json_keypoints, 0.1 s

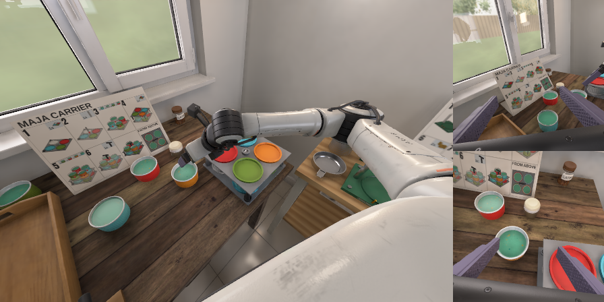R 524 -90 152, 58 19 -79, 32 -95 0, 119. L 312 377 339, 91 -35 -23, -37 -93 -1, 128. Base. Camera 144 -33 547, 64 -29 -72, -41 -91 0
{"right": {"points": [454.8, -112.9, 247.1, 501.9, -23.9, 151.7, 546.4, -155.6, 152.0]}, "left": {"points": [203.4, 419.9, 366.2, 285.1, 308.5, 338.4, 339.3, 446.2, 339.8]}, "base": [0.0, 0.0, 0.000]}

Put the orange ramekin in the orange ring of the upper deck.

{"right": {"points": [463.4, -70.3, 228.0, 507.9, 17.0, 129.9, 551.2, -115.1, 130.4]}, "left": {"points": [203.3, 420.0, 366.2, 285.0, 308.5, 338.6, 339.3, 446.1, 339.9]}, "base": [-0.1, 0.0, 0.000]}
